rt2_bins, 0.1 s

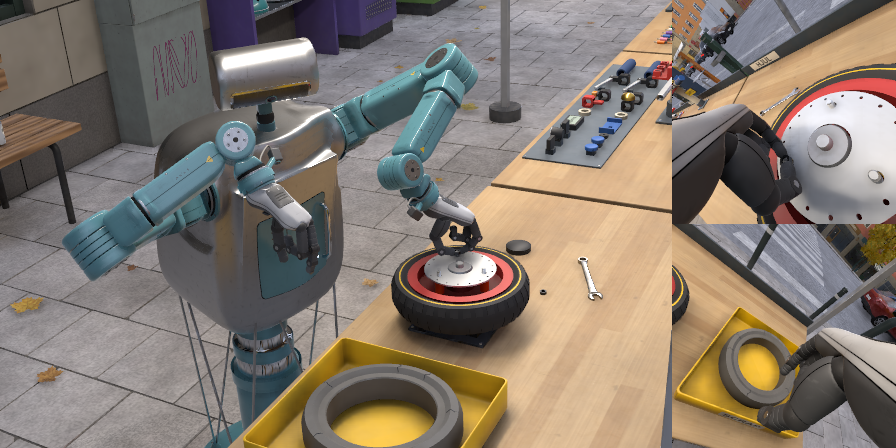R 447 -259 272, 0 0 -100, 100 -1 0, 32, tips 16 15 124, 15 79 126, 6 44 74. L 483 137 119, 0 0 -100, -53 -84 0, 2, tips 18 -34 106, 18 -58 107, 6 -45 63. Base. Camera 1505 -1185 1020, -64 63 -44, 72 69 -8

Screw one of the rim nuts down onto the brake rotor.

0 128 128 128 128 128 128 172 128 128 128 128 128 128 128 128 128 128 128 128 127 128 84 254 128 128 128 128 128 128 128 128 128 128 128 128
